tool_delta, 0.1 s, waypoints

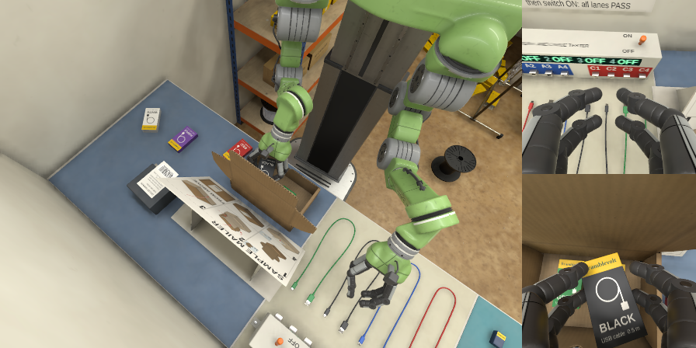R 26 825 367, -30 86 -41, -84 -4 54, 45, tips 18 -30 147, 18 31 147, -18 34 147, -18 -33 147. L 250 736 22, -42 72 -56, -80 0 60, 15, tips 18 16 147, 18 -16 146, -18 -16 147, -18 16 147. Base. Camera 1763, 2 91 41, 100 -2 0

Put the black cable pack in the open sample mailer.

R477500551499516509501t500500500i500500500m500469491r500531491 L500500500500500500501t500499499i500499501m500499500r500501500 B501500500
